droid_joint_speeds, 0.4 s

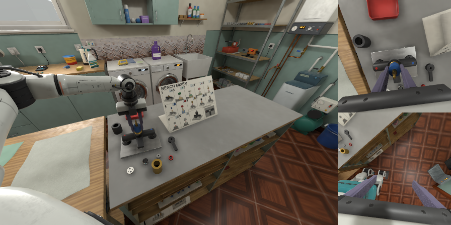R joints 10 132 23 109 -39 102 -150, 290 -332 431, 0 0 -100, 0 -100 0, 128. L joints 103 58 -114 91 -83 77 -109, 488 361 110, 0 0 -100, 65 -76 0, 38. Torso joints 376. Base. Head 22 38. Camera 150 33 558, 73 30 -61, 38 -93 0

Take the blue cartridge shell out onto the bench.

[0.00, 0.00, 0.00, 0.00, 0.00, 0.00, 0.00, 0.00, 0.12, 0.02, 0.07, 0.01, 0.06, 0.17, -0.01, 0.75, 0.000, 0.000, 0.000, 0.000, 0.00, 0.00]
